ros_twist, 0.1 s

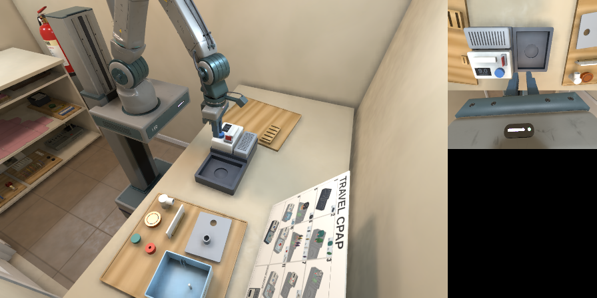R 474 -74 191, 0 0 -100, 9 -100 0, 16. Base. Camera 749 -572 679, -32 63 -71, 90 43 -2

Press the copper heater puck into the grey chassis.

twist: {linear: {x: -0.077, y: -0.247, z: -0.080}, angular: {x: 0.01, y: 0.00, z: 0.37}}
gripper: {position: 0.047}
cmd_vel: {linear: {x: 0.000, y: 0.000}, angular: {z: 0.00}}
